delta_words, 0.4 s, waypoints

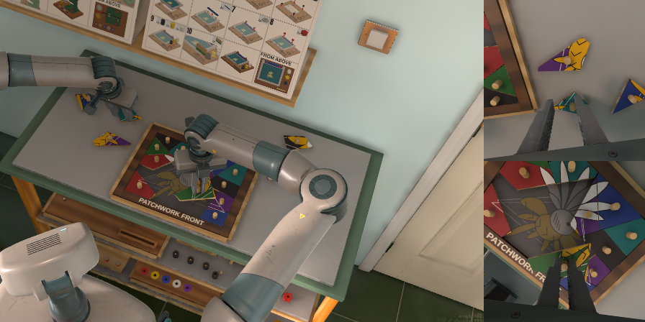R 15 1362 803, 0 100 -1, 97 1 22, 12. L -220 1361 1042, 10 96 24, -94 0 35, 36. Base. Camera 1451, 8 83 55, 100 -10 0

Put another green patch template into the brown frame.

R left 103 down 7 away 47 cw 47 close 12 L left 99 down 17 away 79 tipaway 5 ccw 10 tipright 1 B500500500
